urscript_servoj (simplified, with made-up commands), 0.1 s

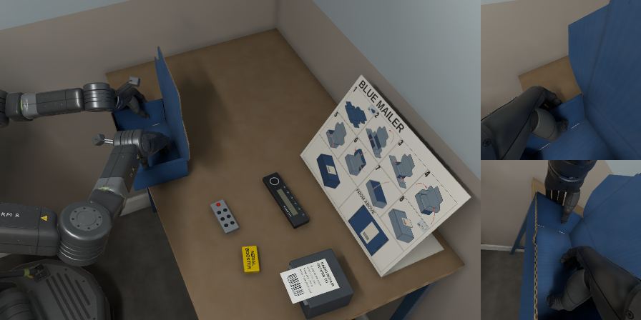R joints 65 32 -87 80 61 -40 13, 550 -94 877, 2 -2 -100, 75 66 1, 68, tips 15 5 124, 20 91 125, 4 87 125, -13 88 122, -27 89 109. L joints 43 -1 -41 68 -13 -84 110, 618 57 907, 40 -26 -88, -45 -89 6, 15, tips 16 -35 123, 21 -66 125, 4 -64 124, -13 -63 122, -27 -64 109. Torso joints 385. Base. Camera 243 -923 1941, 38 50 -78, 80 -60 0
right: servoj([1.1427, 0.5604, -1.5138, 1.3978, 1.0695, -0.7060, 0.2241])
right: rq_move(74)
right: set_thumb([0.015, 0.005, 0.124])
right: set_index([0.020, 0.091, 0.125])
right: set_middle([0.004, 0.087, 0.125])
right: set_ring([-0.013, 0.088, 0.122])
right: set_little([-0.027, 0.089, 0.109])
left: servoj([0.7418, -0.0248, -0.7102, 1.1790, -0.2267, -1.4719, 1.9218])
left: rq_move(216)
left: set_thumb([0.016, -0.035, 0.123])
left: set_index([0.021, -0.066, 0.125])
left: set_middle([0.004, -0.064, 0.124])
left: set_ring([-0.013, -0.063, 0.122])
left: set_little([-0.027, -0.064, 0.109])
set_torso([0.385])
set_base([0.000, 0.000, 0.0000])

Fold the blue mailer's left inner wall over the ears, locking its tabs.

right: servoj([1.1156, 0.5610, -1.5237, 1.3834, 1.0524, -0.6767, 0.2207])
right: rq_move(77)
right: set_thumb([0.015, 0.007, 0.125])
right: set_index([0.021, 0.090, 0.125])
right: set_middle([0.004, 0.088, 0.125])
right: set_ring([-0.012, 0.089, 0.122])
right: set_little([-0.028, 0.090, 0.109])
left: servoj([0.7578, -0.0093, -0.7470, 1.1787, -0.2176, -1.4720, 1.9345])
left: rq_move(254)
left: set_thumb([0.019, -0.066, 0.108])
left: set_index([0.020, -0.044, 0.118])
left: set_middle([0.005, -0.054, 0.120])
left: set_ring([-0.013, -0.060, 0.122])
left: set_little([-0.027, -0.062, 0.109])
set_base([0.000, 0.000, -0.0002])
